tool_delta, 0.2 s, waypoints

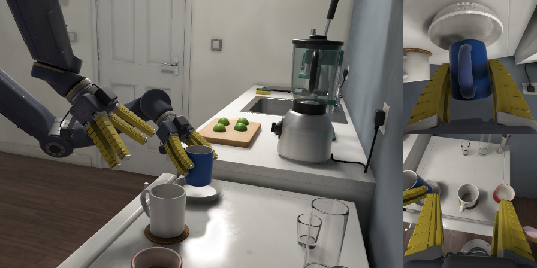R -124 248 712, 71 69 -11, -22 7 -97, 110. L 13 352 906, 60 58 -55, 68 0 73, 74. Camera 438, 1 28 96, 100 -4 0

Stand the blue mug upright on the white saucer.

R499500500500500499500 L515500507500501502485
